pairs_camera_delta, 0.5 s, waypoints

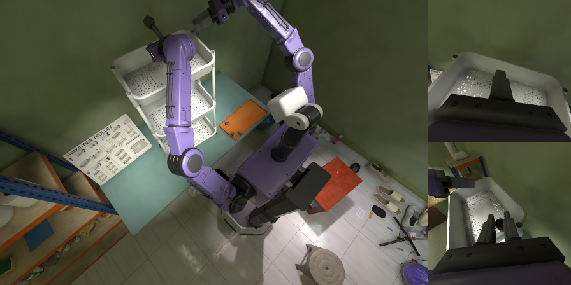R -69 -473 767, -88 38 29, -23 -87 43, 21. L -229 -351 708, -61 -37 70, 72 -63 29, 0. Base. Camera 1259, -2 -44 -90

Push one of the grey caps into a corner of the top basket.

R: position x=-23 y=-33 z=+25 rotation rx=+0.0 ry=+0.0 rz=+0.2 grip=-21 | L: position x=-1 y=+0 z=+1 rotation rx=+0.1 ry=-0.3 rz=-0.3 | base forward=+0 left=+0 turn_left=+0.0
